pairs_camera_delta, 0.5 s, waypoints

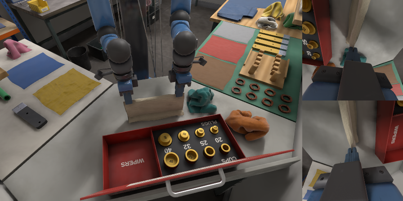R -93 0 664, 4 69 72, 19 70 -69, 2. L 117 -31 684, 4 69 72, -19 -70 69, 2. Base. Camera 625, -2 -64 -77

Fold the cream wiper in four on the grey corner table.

R: position x=+2 y=-1 z=-20 rotation rx=-0.5 ry=+0.0 rz=+0.0 grip=-2 | L: position x=+2 y=-1 z=-20 rotation rx=-1.4 ry=+0.1 rz=-0.1 grip=-1 | base forward=+0 left=+0 turn_left=+0.0
